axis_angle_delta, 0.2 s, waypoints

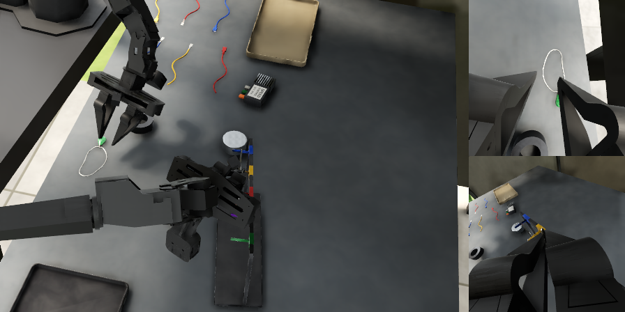R 637 -30 179, 30 82 -48, 94 -35 -1, 0. L 346 98 55, -18 -52 -84, -97 25 5, 28. Camera 788 -796 1034, -15 68 -72, 96 28 7

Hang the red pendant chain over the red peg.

right position: 0.1 0.0 -0.7; rotation: 0.28 -0.94 0.18 0.4; gripper: 0.0
left position: 0.0 0.0 0.0
